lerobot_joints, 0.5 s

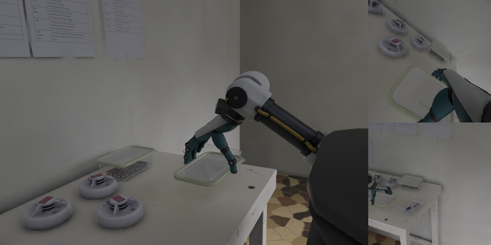R joints 3 6 123 2 -89 8, 421 -260 81, -2 0 -100, 100 -9 -2, 96, tips 15 -18 119, 21 116 118, 4 117 118, -13 116 116, -28 109 98. Torso joints 374. Camera 132 342 344, 50 -84 -22, -86 -51 -4
{"j1.pos": 2.5, "j2.pos": 6.4, "j3.pos": 123.4, "j4.pos": 2.1, "j5.pos": -89.2, "j6.pos": 7.9, "grip.pos": 100, "thumb_x.pos": 14.8, "thumb_y.pos": -17.6, "thumb_z.pos": 119.3, "index_x.pos": 21.0, "index_y.pos": 115.8, "index_z.pos": 118.0, "middle_x.pos": 3.8, "middle_y.pos": 116.9, "middle_z.pos": 118.5, "ring_x.pos": -12.7, "ring_y.pos": 116.4, "ring_z.pos": 116.1, "little_x.pos": -28.1, "little_y.pos": 109.2, "little_z.pos": 98.5, "t1.pos": 374.0}

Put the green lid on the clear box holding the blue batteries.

{"j1.pos": 7.6, "j2.pos": 6.8, "j3.pos": 117.6, "j4.pos": -9.4, "j5.pos": -92.0, "j6.pos": 25.2, "grip.pos": 100, "thumb_x.pos": 15.8, "thumb_y.pos": -2.6, "thumb_z.pos": 123.3, "index_x.pos": 21.0, "index_y.pos": 107.0, "index_z.pos": 121.5, "middle_x.pos": 3.8, "middle_y.pos": 114.0, "middle_z.pos": 119.5, "ring_x.pos": -12.6, "ring_y.pos": 113.1, "ring_z.pos": 117.4, "little_x.pos": -28.1, "little_y.pos": 109.3, "little_z.pos": 98.4, "t1.pos": 374.0}
